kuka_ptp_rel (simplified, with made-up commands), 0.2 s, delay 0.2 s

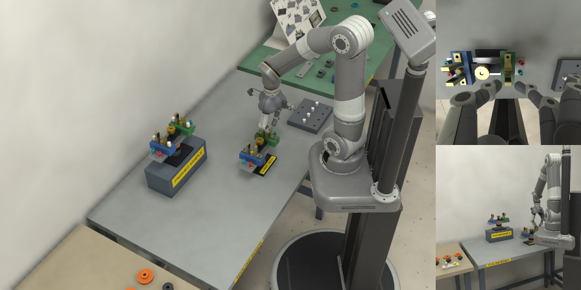R joints 48 -2 4 138 -15 50 67, 294 -238 175, -1 -3 -100, -55 -83 3, 25, tips 0 -25 176, 30 119 162, 0 23 178, -30 123 159. Torso joints 783. Base. Camera 386 1240 1494, 6 -72 -69, -100 -3 -6

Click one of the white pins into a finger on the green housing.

PTP_REL {A1 -1.03, A2 -0.26, A3 0.96, A4 -2.88, A5 -1.00, A6 3.82, A7 0.65}
SET_index({index_x 0.0, index_y 0.9, index_z -1.6})
